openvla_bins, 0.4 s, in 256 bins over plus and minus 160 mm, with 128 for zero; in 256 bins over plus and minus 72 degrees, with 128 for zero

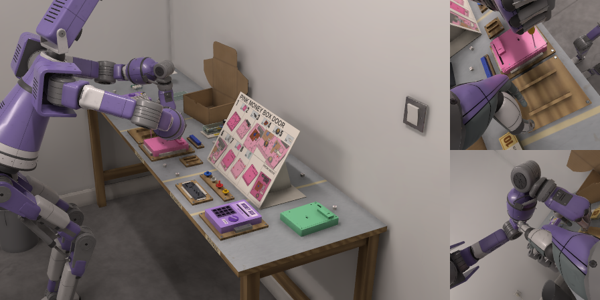R -371 -160 2523, -99 -6 9, 11 -49 86, 0, tips 66 95 80, 23 44 59, 5 42 51, -12 42 48. L -278 -145 2711, -30 52 80, -43 -82 38, 18, tips 15 -24 124, 15 -70 125, 7 -43 74, -10 -40 66. Base. Camera 1122, 0 -90 -44

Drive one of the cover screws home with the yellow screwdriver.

128 130 128 129 128 128 0 128 128 128 128 128 128 128 128 128 128 128 128 128 128 128 128 128 128 48 128 128 128 128 128 128 128 128 128 128 128 128 128 128 128
